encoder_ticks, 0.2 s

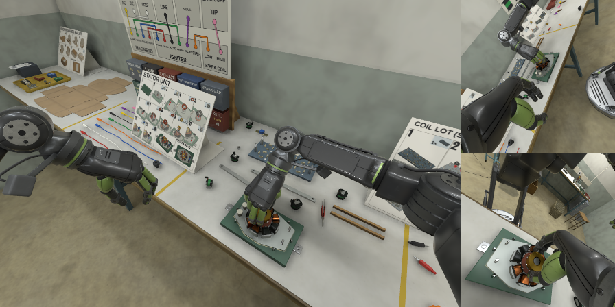R joints 77 22 -87 75 116 -87 -95, 433 -50 872, 0 1 -100, -82 57 0, 40, tips 14 14 125, 24 69 125, 7 70 126, -10 40 66, -22 40 59. L joints 84 81 -75 123 111 -66 -29, 359 250 1006, -1 1 -100, -36 93 1, 33, tips 15 -23 124, 24 -70 125, 6 -71 125, -10 -40 66, -22 -39 59. Torso joints 405. Base. Head 6 41. Camera 106 10 1382, 75 7 -66, 10 -100 0
2927,2303,1055,2906,3370,1062,969,40,14,14,125,24,69,125,7,70,126,-10,40,66,-22,40,59,3003,2973,1193,3452,3314,1302,1714,33,15,-23,124,24,-70,125,6,-71,125,-10,-40,66,-22,-39,59,405,0,0,2048,2112,2517

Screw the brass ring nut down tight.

2917,2403,1055,3032,3336,1258,1245,22,15,26,124,23,61,124,6,65,124,-10,41,64,-21,40,58,3003,2973,1193,3450,3315,1302,1712,33,15,-22,124,24,-70,125,6,-71,125,-10,-40,65,-21,-39,58,405,0,0,2048,2114,2516
